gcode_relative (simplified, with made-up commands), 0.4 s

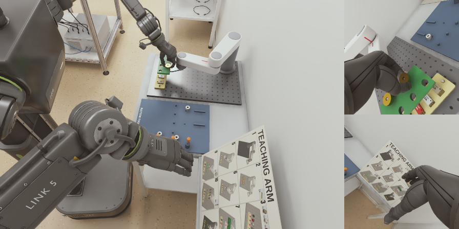R 443 -300 356, 0 0 -100, 100 0 0, 81, tips 13 -10 103, 18 89 104, 3 90 105, -11 90 102, -24 88 86. L 477 266 118, -2 2 -100, -93 37 2, 11, tips 14 -23 105, 13 -57 105, 5 -36 55, -8 -34 49, -18 -34 44. Base. Camera 439 -487 807, 5 57 -82, 100 -5 2

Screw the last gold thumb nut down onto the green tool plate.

T2 G91 G1 X-1.6 Y-0.4 Z-0.8 A0.0 B-0.4 C45.9 S11.6
T2 M100 (thumb) -0.6 2.6 -0.5
